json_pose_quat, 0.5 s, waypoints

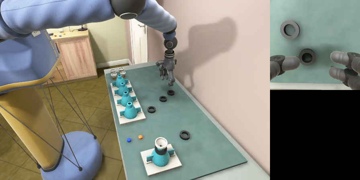R 867 -110 103, -2 1 -100, -7 100 1, 51, tips 0 -38 161, 15 36 162, -15 36 162. Base. Camera 551 -953 668, 9 81 -58, 99 -16 -6
{"arm": {"position": [0.867, -0.110, 0.103], "rotation": [0.010, 0.034, -0.999, -0.005], "gripper": 0.051, "thumb": [0.000, -0.038, 0.161], "index": [0.015, 0.036, 0.162], "middle": [-0.015, 0.036, 0.162]}, "base": [0.000, 0.000, 0.000]}

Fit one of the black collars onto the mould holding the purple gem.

{"arm": {"position": [0.898, -0.129, 0.055], "rotation": [0.000, 0.066, -0.998, 0.000], "middle": [-0.015, 0.036, 0.163]}, "base": [0.000, 0.000, -0.001]}
